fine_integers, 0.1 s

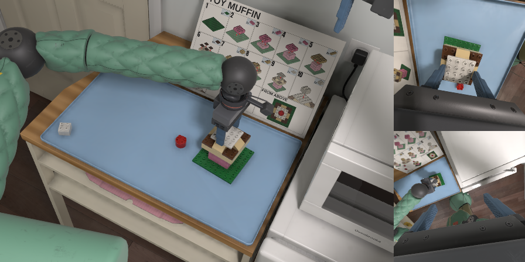R 519 -429 581, 0 0 -100, -48 -88 0, 110. L 634 -220 126, 0 0 -100, -91 42 0, 64. Camera -105 -216 1079, 60 6 -79, 17 -98 5
51915,-42908,58097,-30435,7696,28,11000,63396,-21974,12552,16965,-26407,-24,6373

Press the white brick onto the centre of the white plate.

51900,-42902,58087,-30437,7690,25,11000,63364,-21745,13679,16905,-26442,-42,4173
